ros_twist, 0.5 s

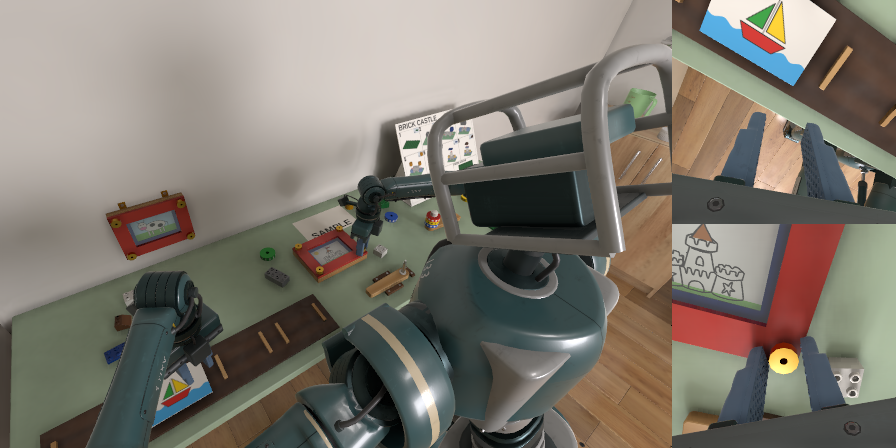R 453 -116 39, 1 1 -100, 49 -87 0, 28. L 298 404 132, -1 0 -100, 31 -95 -1, 31. Base. Camera -73 397 726, 61 -47 -64, -58 -81 5

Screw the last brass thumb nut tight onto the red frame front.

right_twist: {linear: {x: 0.000, y: 0.001, z: 0.007}, angular: {x: 0.00, y: -0.01, z: 0.02}}
right_gripper: {position: 0.018}
left_twist: {linear: {x: 0.000, y: 0.000, z: 0.000}, angular: {x: 0.00, y: 0.00, z: 0.00}}
left_gripper: {position: 0.031}
cmd_vel: {linear: {x: 0.000, y: 0.000}, angular: {z: 0.000}}
